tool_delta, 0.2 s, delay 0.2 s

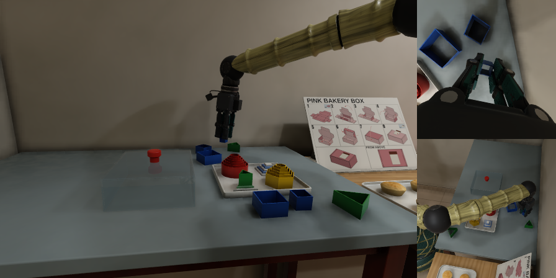R 59 152 808, -10 99 8, 50 -2 87, 23. Camera 233, 0 21 98, 100 -1 0

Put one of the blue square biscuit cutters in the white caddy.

R434459473497500532496
